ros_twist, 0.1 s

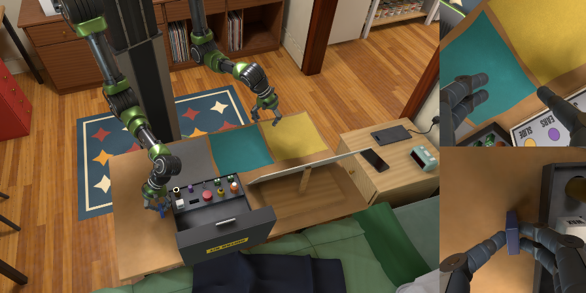R 539 -327 54, 6 -2 -100, 32 95 0, 11, tips 0 -14 145, 12 14 146, -12 13 147. L 541 231 163, 0 0 -100, 90 43 0, 59, tips 0 39 146, 12 -38 147, -12 -37 146. Base. Camera 1204 -511 1198, -51 38 -77, 63 78 -4

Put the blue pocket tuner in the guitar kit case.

right_twist: {linear: {x: -0.001, y: -0.006, z: 0.065}, angular: {x: -0.04, y: -0.01, z: 0.22}}
right_gripper: {position: 0.000}
right_thumb: {thumb_x: 0.000, thumb_y: 0.000, thumb_z: 0.000}
right_index: {index_x: 0.000, index_y: 0.000, index_z: 0.000}
right_middle: {middle_x: 0.000, middle_y: 0.000, middle_z: 0.000}
left_twist: {linear: {x: 0.000, y: 0.000, z: 0.000}, angular: {x: 0.00, y: 0.00, z: 0.00}}
left_gripper: {position: 0.060}
left_thumb: {thumb_x: 0.000, thumb_y: 0.000, thumb_z: 0.000}
left_index: {index_x: 0.000, index_y: 0.000, index_z: 0.000}
left_middle: {middle_x: 0.000, middle_y: 0.000, middle_z: 0.000}
cmd_vel: {linear: {x: 0.000, y: 0.000}, angular: {z: 0.00}}
